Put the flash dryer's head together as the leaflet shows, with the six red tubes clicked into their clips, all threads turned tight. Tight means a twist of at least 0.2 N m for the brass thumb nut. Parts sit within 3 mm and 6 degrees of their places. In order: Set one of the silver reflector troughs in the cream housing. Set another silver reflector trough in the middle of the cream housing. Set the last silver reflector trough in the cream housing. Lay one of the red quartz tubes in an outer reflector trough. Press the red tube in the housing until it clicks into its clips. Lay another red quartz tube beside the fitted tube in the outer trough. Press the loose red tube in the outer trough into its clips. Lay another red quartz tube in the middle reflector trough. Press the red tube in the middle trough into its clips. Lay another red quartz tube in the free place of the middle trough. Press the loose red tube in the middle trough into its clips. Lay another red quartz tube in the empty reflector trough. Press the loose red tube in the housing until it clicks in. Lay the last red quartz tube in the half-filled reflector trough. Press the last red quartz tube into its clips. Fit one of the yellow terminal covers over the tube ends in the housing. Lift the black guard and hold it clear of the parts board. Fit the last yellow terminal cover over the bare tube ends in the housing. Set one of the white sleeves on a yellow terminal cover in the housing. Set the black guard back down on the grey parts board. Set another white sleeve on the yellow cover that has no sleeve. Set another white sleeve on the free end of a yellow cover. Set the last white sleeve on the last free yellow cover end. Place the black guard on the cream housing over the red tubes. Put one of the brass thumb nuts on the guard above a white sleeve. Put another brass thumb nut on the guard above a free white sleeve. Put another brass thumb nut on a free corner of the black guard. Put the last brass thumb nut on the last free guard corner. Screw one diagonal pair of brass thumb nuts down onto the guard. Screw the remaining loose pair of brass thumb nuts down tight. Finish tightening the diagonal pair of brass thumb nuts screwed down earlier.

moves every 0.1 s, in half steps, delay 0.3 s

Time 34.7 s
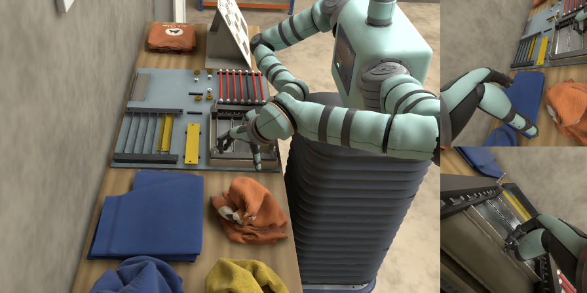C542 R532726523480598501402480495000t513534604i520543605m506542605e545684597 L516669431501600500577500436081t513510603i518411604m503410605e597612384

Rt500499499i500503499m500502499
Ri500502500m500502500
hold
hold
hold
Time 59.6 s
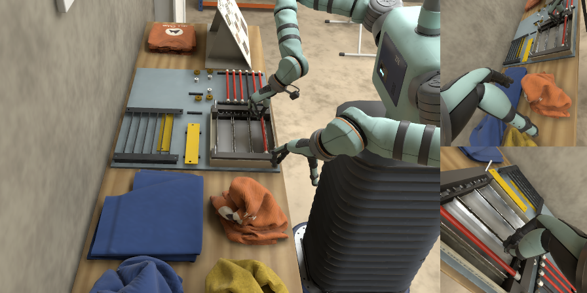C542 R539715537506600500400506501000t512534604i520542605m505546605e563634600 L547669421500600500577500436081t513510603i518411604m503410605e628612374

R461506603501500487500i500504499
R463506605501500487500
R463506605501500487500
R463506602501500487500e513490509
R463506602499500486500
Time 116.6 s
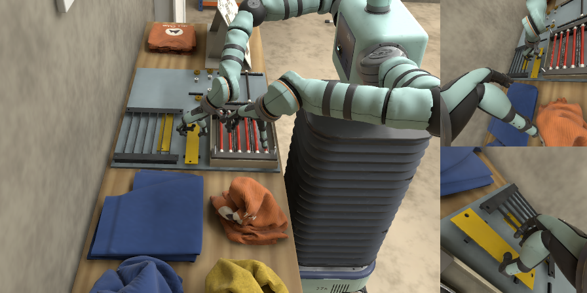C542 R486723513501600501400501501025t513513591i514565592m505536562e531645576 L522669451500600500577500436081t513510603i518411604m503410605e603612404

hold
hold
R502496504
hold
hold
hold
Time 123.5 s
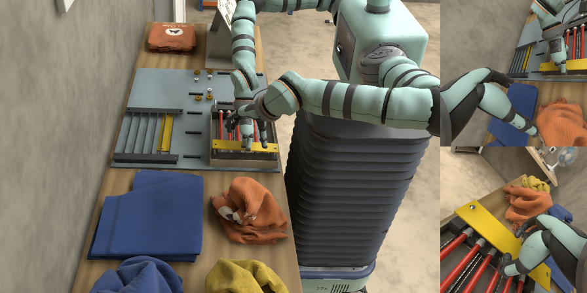C542 R527717495502600501499501400022t513515591i514563591m505538553e529638582 L522669451500600500577500436081t513510603i518411604m503410605e603611404

hold
R503486503
R503478503
R503476503
R501478501
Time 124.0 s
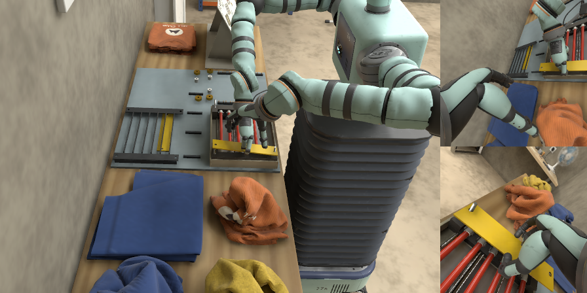C542 R527717495502600501499501400022t513515591i514563591m505538553e529638582 L522669451500600500577500436081t513510603i518411604m503410605e603611404

R501486501
R501492501
hold
Rt499506498
R501496501501500499500
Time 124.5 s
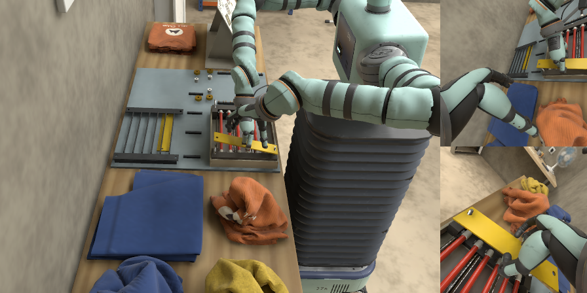C542 R527713495502600501499501400022t514515591i514563591m505538553e529635583 L522669451500600500577500436081t513510603i518411604m503410605e603611404

R500496503500500492500
R499496501499500483500
R497496503499500477500
R497496503501500476500
R497496503501500479500
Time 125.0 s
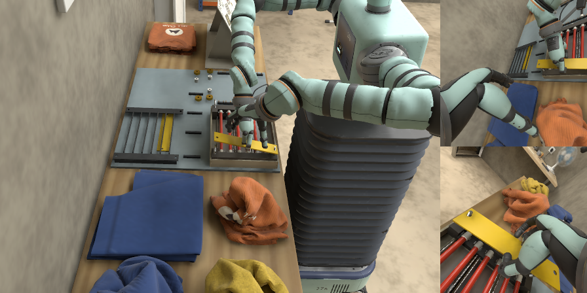C542 R527713495506600502499502400022t514515591i514563592m505538553e529637583 L522669451500600500577500436081t513510603i518411604m503410605e603611404

R499496501498500485500
R501496501498500493500
R501496501
hold
hold
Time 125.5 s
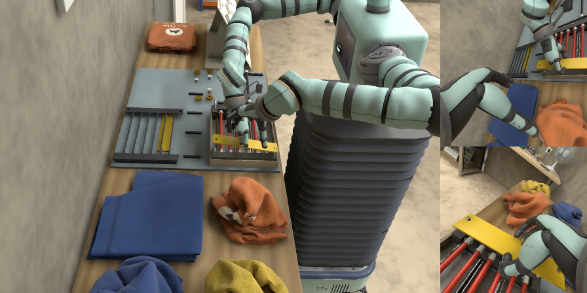C542 R527712495524597501499502400022t513515591i514563592m505538553e530646585 L522669451500600500577500436081t513510603i518411604m503410605e603611404

R500498503500500492500
R500500503499502483500
R497502503499502480500
R497502503498500482500
R501506501498500487500
R501510501
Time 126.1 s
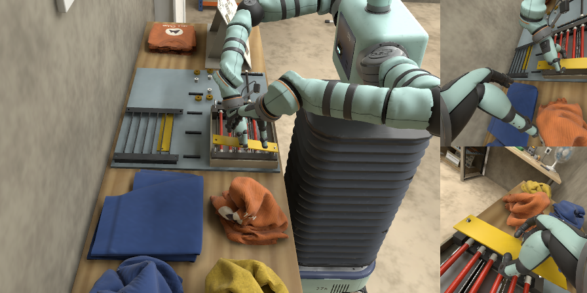C542 R527713495531595501499502400022t513515591i514563592m505538553e530649585 L522669451500600500577500436081t513510603i518411604m503410605e603611404

R501510501
R503510503500500500500
R503506503
hold
hold
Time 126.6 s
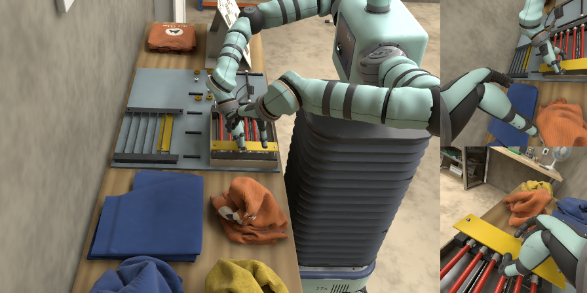C542 R527715495540592501499501400022t513515591i514563592m505538553e532655583 L522669451500600500577500436081t513510603i518411604m503410605e603611404

hold
R501510501e503504491
R501522501e504512490
R503522503
R503516503
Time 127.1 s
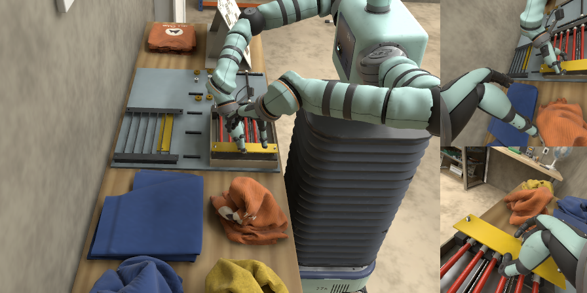C542 R527716495540592501499501400022t513515591i514563592m505538553e532656583 L522669451500600500577500436081t513510603i518411604m503410605e603611404

R501508501
hold
hold
hold
Rt500503499i500496499
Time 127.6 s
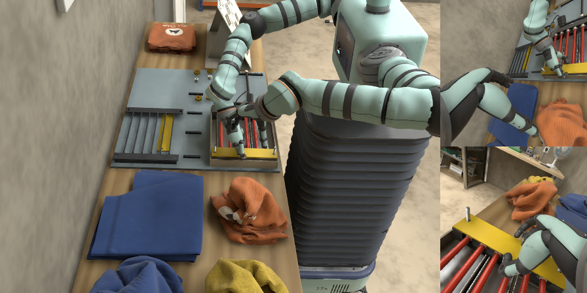C542 R527722495540592501499501400022t513515591i514563592m505538553e533659582 L522669451500600500577500436081t513510603i518411604m503410605e603612404

Rt500499500i500499500
Ri500501500
Rt500498500i500502500
Rt500497500i500504500
Rt499496500i500505500m500499504
Ri499504500m500500505
Rt500498500m500500505
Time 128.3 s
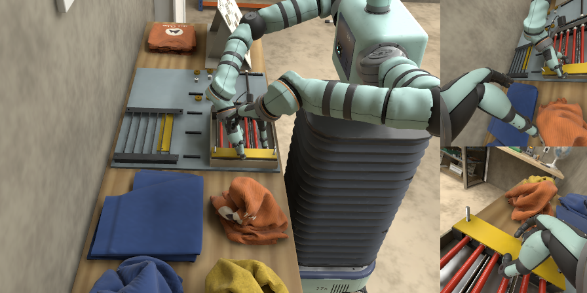C542 R527722495540592501499501400024t513514591i514563592m505538553e533659582 L522669451500600500577500436081t513510603i518411604m503410605e603612404

Rm500500505
Rm500499504
R500480503
R496448507m500500502
R489442512501506501500
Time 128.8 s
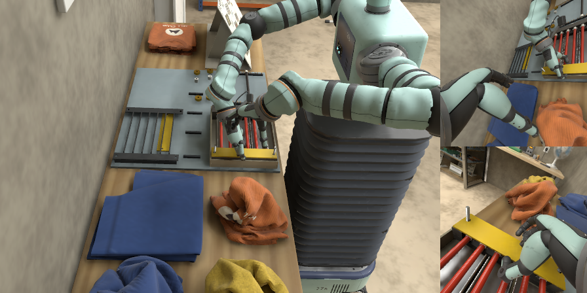C542 R527722495540592501499501400030t513510591i513568592m505537560e533659582 L522669451500600500577500436081t513510603i518411604m503410605e603612404

R481460518503514503500
R470482527503522506500
R459496535504530507500
R453502538504534507500e494468533
R451504541503534508500e494466527
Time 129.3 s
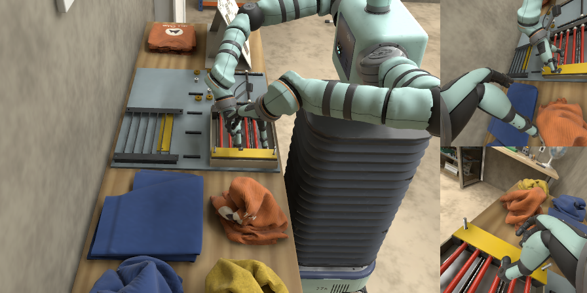C542 R524713497539592500494502400030t513510591i513568592m505537562e531651586 L522669451500600500577500436081t513510603i518411604m503410605e603612404

R449504540505534510500
R449504540506536508500
R448504541506536508500
R448504541505534510500
R449504540505534510500
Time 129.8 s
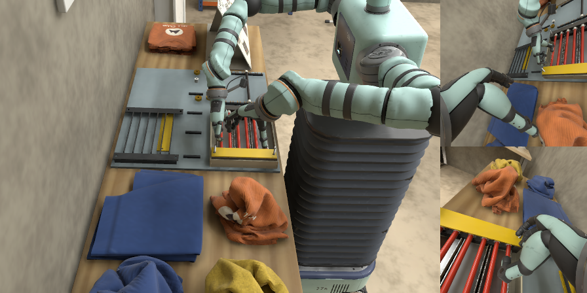C542 R510714506531595493463505407030t513510591i513568592m505537563e529643594 L522669451500600500577500436081t513510603i518411604m503410605e603612404

R449504540505534510500
R449504540505534510500e503444459
R449504540506536508500e505448447
R449504540506536508500e504474466
R450504539506534508500e499510501
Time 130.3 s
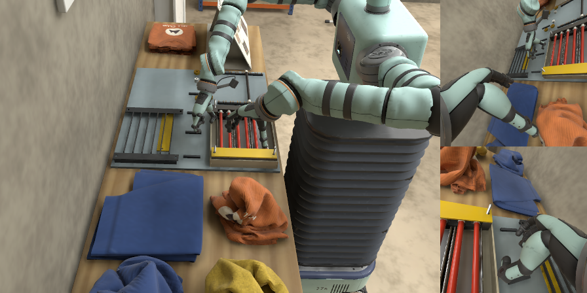C542 R495716517520597488435504424030t513510591i513568592m505537563e529631594 L522669451500600500577500436081t513510603i518411604m503410605e603612404

R456504536505530510500
R464504530503524508500
R478500518503516506500
R493498507
R501498501500502500500
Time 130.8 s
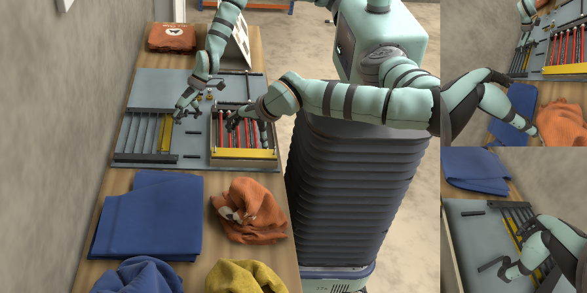C542 R480718527509599489414502449030t513510591i513568592m505537563e529627591 L522669451500600500577500436081t513510603i518411604m503410605e603611404

R504496501
hold
hold
hold
hold
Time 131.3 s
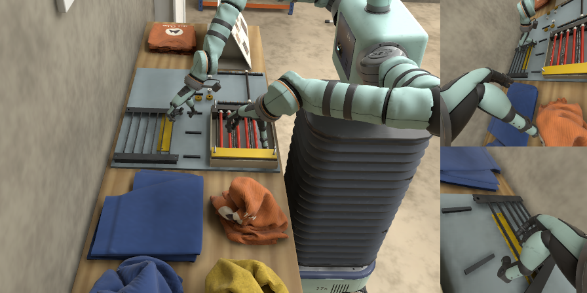C542 R477719529506599489411501455030t513510591i513568592m505537563e529628591 L522669451500600500577500436081t513510603i518411604m503410605e603611404

R504498501
hold
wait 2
B501504500
B504516500
B508531500
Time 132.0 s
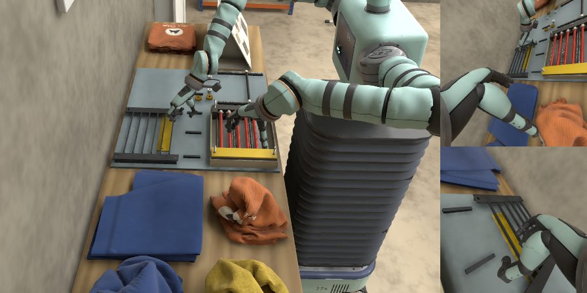C542 R477719529506599489411501455030t513510591i513568592m505537563e529628591 L522669451500600500577500436081t513510603i518411604m503410605e603611404

R501500490 B510540500
B510540500
B508532500
B504516500
hold
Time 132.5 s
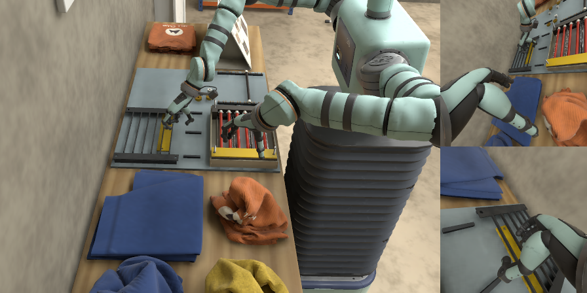C542 R474719516506599489411501455030t513510591i513568592m505537563e526629580 L518669438500600500577500436081t513510603i518411604m503410605e600612393

hold
hold
hold
hold
hold
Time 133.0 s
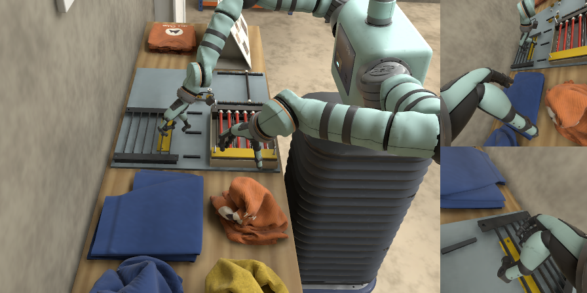C542 R473718512506599488411500455030t513510591i513568592m505537563e524628573 L517668434500600499576500435081t513510603i518411604m503410605e598611385

hold
hold
hold
hold
Rt501499502i500502503m500500502
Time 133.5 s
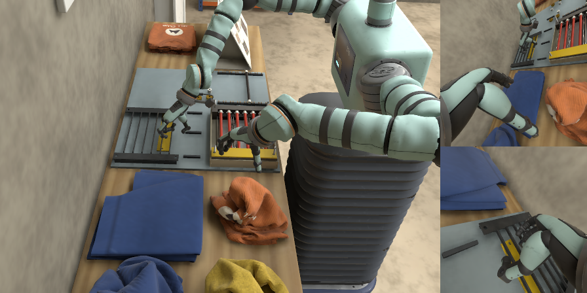C542 R472719509506599489411501455030t513510591i513568592m505537563e524628572 L517669431500600500577500436081t513510603i518411604m503410605e598611384

Rt502495508i501508509m499502515
Rt503488512i504515512m499514532
Rt499483510i507517508m500541538
Rt499485505i505508504m501550526
Rt499492501i504502502m501537511
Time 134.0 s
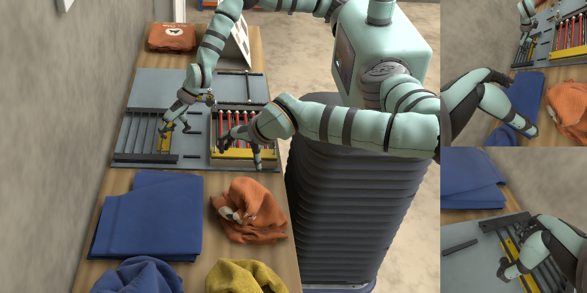C542 R472719509506599489411501455036t514507596i513575598m505537572e524628572 L517669431500600500577500436081t513510603i518411604m503410605e598611385

Rt499496499i502502500m501519500
Rm500507500
Rt499499500
Rm500501500
hold
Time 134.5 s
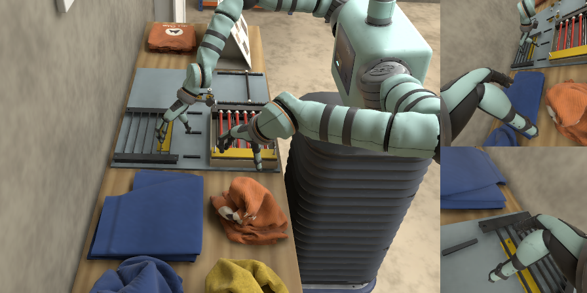C542 R472719509506599489411501455081t513490603i520588605m505588605e524628572 L517669432500600500577500436081t513510603i518411604m503410605e598611385

hold
Lm500503500
Li498500500m500520498
Li496500500m500543484
Li496500500m501547463
Li497500500m502530463
Lm501511476
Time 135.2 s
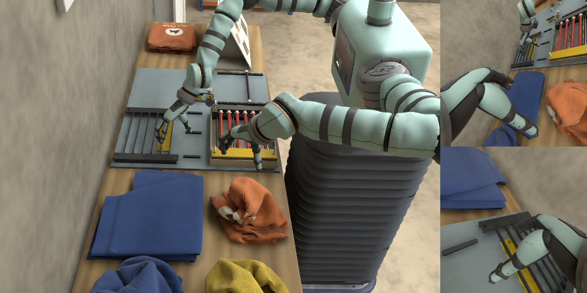C542 R472719509506599489411501455081t513490603i520588605m505589605e524628572 L517669432500600500577500436080t513510603i517411604m503423604e598611385

hold
Lm500501495
Rt500501501i500498501m500498500
R493496507501506501500t500507501i500493501m500493500
R482496516504514501500t500511501i500488500m500488500
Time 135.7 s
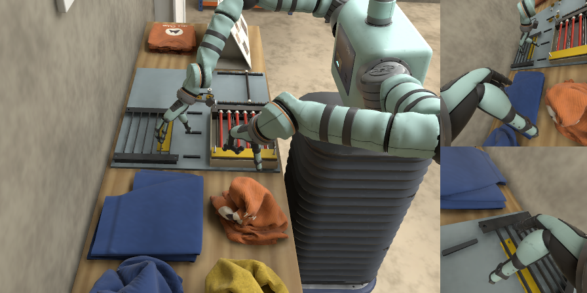C542 R472719509506599489411501455081t513490603i520588605m505589605e524628572 L517669432500600500577500436061t513510603i513411604m505463565e598611385

R478496521504516501500t500512501i500489500m500488500
R475496521504518501500i500490499m500488500
R474496522504518501500t500506499i500489500m500488500
R474496522504518501500t500504498i500494500m500489500
R474496522506518503500t500507499i500495500m500495500
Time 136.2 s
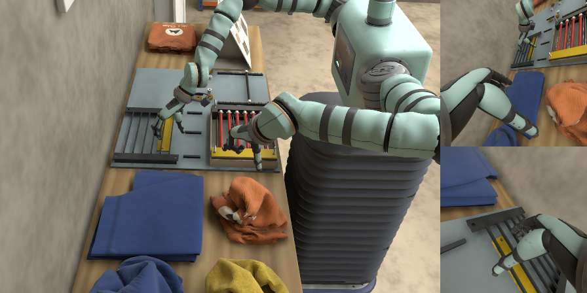C542 R468719512505599491407501464062t513501606i520575605m505577605e524629571 L517669432500600500577500436060t513511603i513411604m505464562e598611385

R475496521504518504500t500502500i500499500m500499500
R475496521503518503500t500504500i500495500m500497499
R474496522504518501500t500503500i500498500m500498500
R475494521506518503500t500505500
R475494521506518503500t500501500i500499500
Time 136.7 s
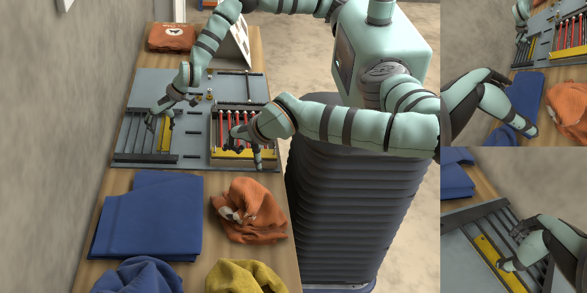C542 R460718518502600495402501480045t513508605i520566605m505566605e524630569 L517669432500600500577500436060t513511603i513411604m505464562e598611385

R477496519504518501500t500505500i500497500m500497500
R478496518504516501500t500503500i500500499m501500500
R486496512t500502500i500501500m500501500
hold
hold
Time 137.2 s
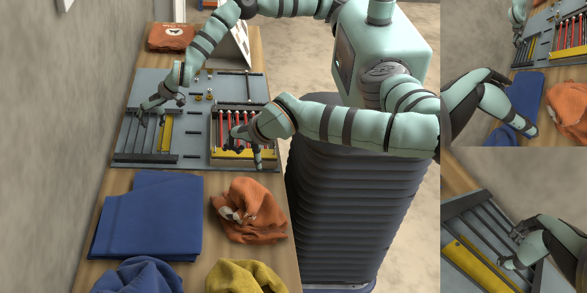C542 R453718523501600499400501497037t513513605i520562605m505563605e524634566 L517669432500600500577500436060t513511603i513411604m505464562e598611385

hold
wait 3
R503496500
hold
R503496503
hold
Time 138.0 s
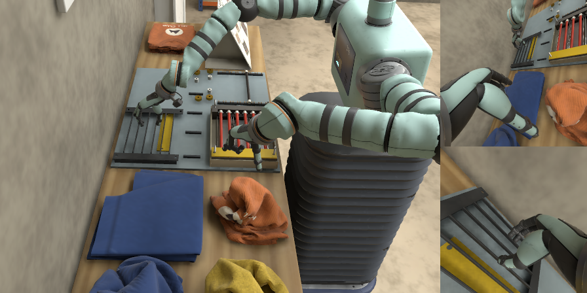C542 R451718524500600500400500499037t513514605i520564605m505565605e524635565 L517669432500600500577500436060t513511603i513411604m505464562e598611385

R503502503499502501500
R503516503
R503526503501502501500
R503524503
R504518501
R503516503
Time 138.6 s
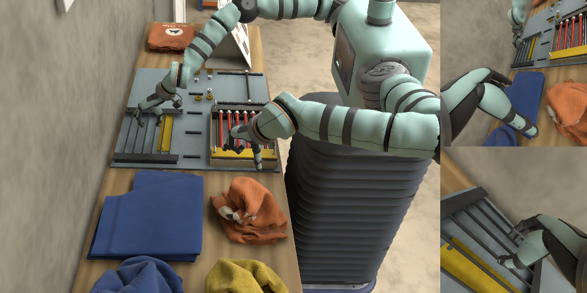C542 R451720524500600499400500500037t513514605i520564605m505565605e524637564 L517669432500600500577500436060t513511603i513411604m505464562e598611385

R503512503
hold
hold
Rt500502500i500498500m500498500
Rt500505500i500495500m500495500
